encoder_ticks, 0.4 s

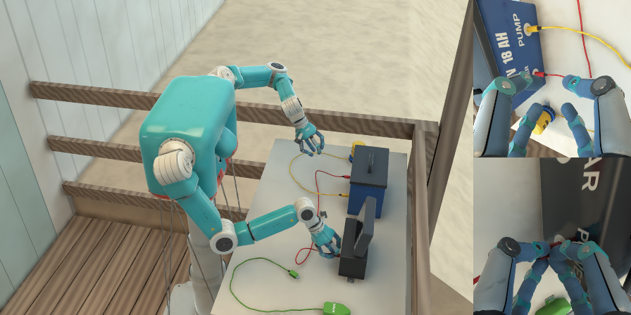R joints 22 1 -16 88 -6 -79 71, 541 -166 62, 53 -3 -85, 56 -74 37, 4, tips 0 -13 120, 6 0 117, 0 5 116, -14 0 121. L joints 45 62 -53 132 -134 81 -70, 430 238 205, 49 -8 -87, -72 -60 -35, 35, tips 0 24 123, 24 0 123, 0 -24 123, -24 0 123. Torso joints 594. Base. Camera 524 -1410 1395, -20 78 -60, 98 22 -4
2300,2061,1863,3054,1982,1153,2858,4,0,-13,120,6,0,117,0,5,116,-14,0,121,2562,2759,1442,3544,521,2968,1254,35,0,24,123,24,0,123,0,-24,123,-24,0,123,594,0,0,2048

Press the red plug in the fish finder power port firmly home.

2296,2060,1862,3066,1981,1142,2858,43,0,-30,124,28,0,124,0,27,123,-30,0,123,2562,2758,1442,3543,522,2968,1253,35,0,25,123,24,0,123,0,-24,123,-24,0,123,594,0,0,2048
